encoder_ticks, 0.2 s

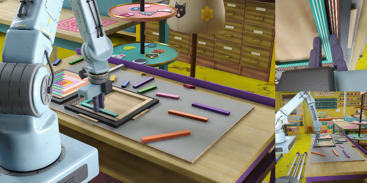R joints -28 44 -12 126 33 15 69, 447 126 756, 1 0 -100, -100 0 -1, 15. Torso joints 476. Base. Camera -446 -706 1352, 73 55 -41, 60 -80 -1
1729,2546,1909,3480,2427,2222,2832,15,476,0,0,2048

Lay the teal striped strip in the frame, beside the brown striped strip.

1737,2545,1917,3480,2431,2215,2829,30,476,0,0,2048
